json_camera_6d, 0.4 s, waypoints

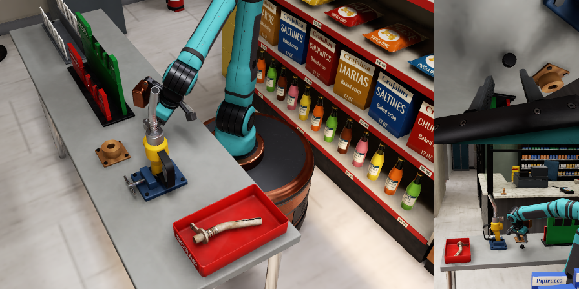R -191 -61 1424, -38 58 72, -34 64 -69, 46. Camera 1789, -1 -74 -68
{"arm": {"position": [-0.191, -0.061, 1.424], "rotation": [0.861, 0.506, 0.050, -0.338, 0.643, -0.688], "gripper": 0.046}}

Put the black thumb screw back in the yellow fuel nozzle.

{"arm": {"position": [-0.193, -0.036, 1.429], "rotation": [0.631, 0.743, -0.223, -0.727, 0.467, -0.503], "gripper": 0.046}}
